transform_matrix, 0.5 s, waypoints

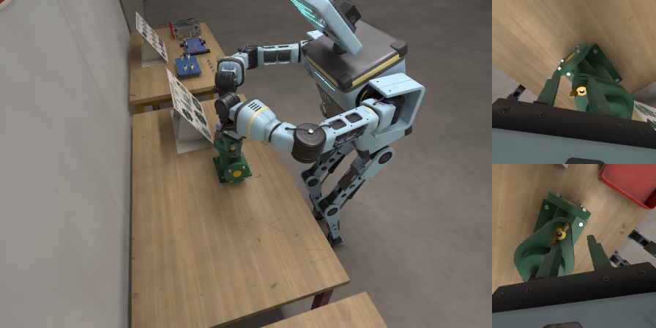R 545 -88 976, 0 -1 -100, -76 -65 1, 43. L 576 93 977, -1 1 -100, 58 -81 -1, 43. Base. Camera 723 922 1703, -17 -70 -69, -96 27 -5
right matrix: 0.647 -0.762 -0.005 0.545 -0.762 -0.647 -0.011 -0.088 0.005 0.010 -1.000 0.976; gripper: 0.043
left matrix: 0.815 0.580 -0.008 0.576 0.580 -0.815 0.006 0.093 -0.003 -0.010 -1.000 0.977; gripper: 0.043
base: 0.000 0.000 0.000

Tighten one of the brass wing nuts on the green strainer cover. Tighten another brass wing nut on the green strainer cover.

right matrix: 0.647 -0.763 0.000 0.559 -0.763 -0.647 -0.008 -0.093 0.007 0.005 -1.000 0.976; gripper: 0.044
left matrix: 0.813 0.583 -0.003 0.572 0.583 -0.813 0.007 0.080 0.002 -0.008 -1.000 0.976; gripper: 0.044
